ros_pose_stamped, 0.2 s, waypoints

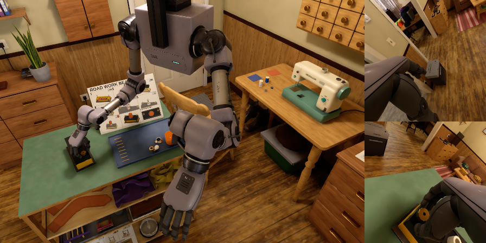R 437 -345 97, -1 -1 -100, 100 -6 -1, 38, tips 15 21 124, 23 73 125, 5 73 126, -11 40 66, -27 37 59. L 592 425 470, 0 0 -100, -100 0 0, 96, tips 15 12 123, 26 -105 124, 5 -106 125, -16 -106 122, -40 -102 103. Base. Camera 840 642 1050, -61 -46 -65, -57 82 -5
right_pose: {position: {x: 0.4372, y: -0.3446, z: 0.0969}, orientation: {x: 0.729, y: 0.684, z: -0.006, w: 0.002}}
right_gripper: {position: 0.0377}
right_thumb: {thumb_x: 0.0151, thumb_y: 0.0206, thumb_z: 0.1239}
right_index: {index_x: 0.0228, index_y: 0.0731, index_z: 0.1254}
right_middle: {middle_x: 0.0050, middle_y: 0.0734, middle_z: 0.1255}
right_ring: {ring_x: -0.0113, ring_y: 0.0405, ring_z: 0.0657}
right_little: {little_x: -0.0270, little_y: 0.0374, little_z: 0.0592}
left_pose: {position: {x: 0.5920, y: 0.4248, z: 0.4700}, orientation: {x: 0.707, y: -0.707, z: 0.000, w: 0.000}}
left_gripper: {position: 0.0960}
left_thumb: {thumb_x: 0.0150, thumb_y: 0.0120, thumb_z: 0.1231}
left_index: {index_x: 0.0259, index_y: -0.1054, index_z: 0.1244}
left_middle: {middle_x: 0.0050, middle_y: -0.1062, middle_z: 0.1253}
left_ring: {ring_x: -0.0161, ring_y: -0.1063, ring_z: 0.1217}
left_little: {little_x: -0.0397, little_y: -0.1020, little_z: 0.1032}
base: {forward: 0.0000, left: 0.0000, turn_left: 0.000}

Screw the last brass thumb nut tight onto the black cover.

right_pose: {position: {x: 0.4378, y: -0.3451, z: 0.0986}, orientation: {x: 0.549, y: 0.836, z: 0.000, w: 0.000}}
right_thumb: {thumb_x: 0.0152, thumb_y: 0.0207, thumb_z: 0.1239}
right_index: {index_x: 0.0228, index_y: 0.0729, index_z: 0.1254}
right_middle: {middle_x: 0.0050, middle_y: 0.0733, middle_z: 0.1255}
right_ring: {ring_x: -0.0115, ring_y: 0.0406, ring_z: 0.0657}
right_little: {little_x: -0.0273, little_y: 0.0375, little_z: 0.0591}
left_pose: {position: {x: 0.5922, y: 0.4245, z: 0.4700}, orientation: {x: 0.707, y: -0.707, z: 0.000, w: 0.000}}
base: {forward: 0.0000, left: -0.0001, turn_left: 0.000}
